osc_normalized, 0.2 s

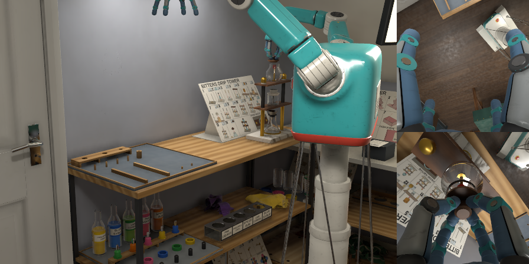R 378 -610 1251, 0 0 -100, 32 95 0, 15, tips 0 -14 123, 15 0 123, 0 14 124, -14 0 123. L 503 240 1468, 0 0 -100, 1 -100 0, 126, tips 0 73 123, 73 0 123, 0 -73 123, -73 0 123. Base. Camera -207 1826 1493, 36 -90 -24, -93 -37 0

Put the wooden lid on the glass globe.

[-0.018, -0.014, -0.011, 0.010, -0.006, 0.005, 1.00, 0.000, 0.000, 0.000, 0.000, 0.000, 0.000, 0.000, 0.000, 0.000, 0.000, 0.000, 0.000, 0.000, 0.000, 0.000, 0.000, 0.000, 0.000, -1.00, 0.000, 0.000, 0.000, 0.000, 0.000, 0.000, 0.000, 0.000, 0.000, 0.000, 0.000, 0.000, 0.000, 0.000, 0.000]
